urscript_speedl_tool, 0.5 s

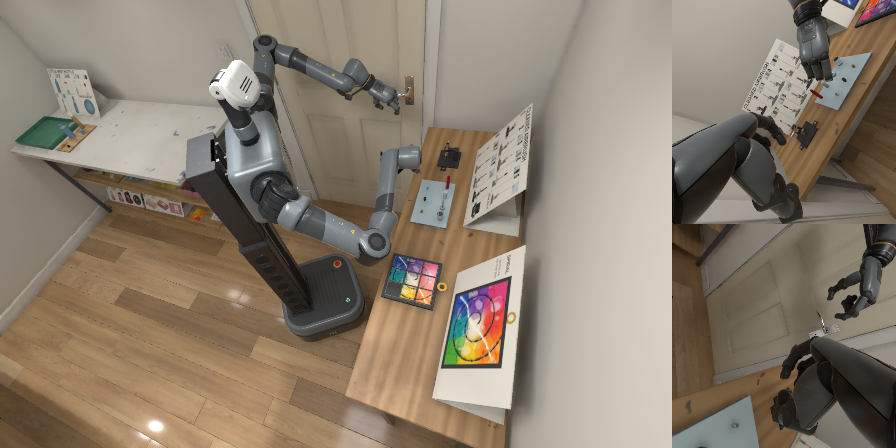R 129 970 926, 38 91 16, -27 -6 96, 6, tips 17 31 107, 25 62 109, 6 44 75, -13 40 67. L 62 871 1168, 25 94 23, -82 8 57, 36, tips 17 -10 114, 27 -82 115, 6 -44 75, -13 -41 66. Base. Camera 1120, -15 81 57, 98 19 0

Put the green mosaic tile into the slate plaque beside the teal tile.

speedl(in_tool([0.000, -0.002, 0.000, 0.00, 0.00, 0.00]), a=5) # right
rq_move(240) # right
set_thumb([0.000, 0.000, 0.000]) # right
set_index([0.000, 0.000, 0.000]) # right
set_middle([0.000, 0.000, 0.000]) # right
set_ring([0.000, 0.000, 0.000]) # right
speedl(in_tool([0.000, -0.001, 0.000, 0.00, 0.00, 0.00]), a=5) # left
rq_move(159) # left
set_thumb([0.000, 0.000, 0.000]) # left
set_index([0.000, 0.000, 0.000]) # left
set_middle([0.000, 0.000, 0.000]) # left
set_ring([0.000, 0.000, 0.000]) # left
set_base([0.089, -0.014, -0.628])
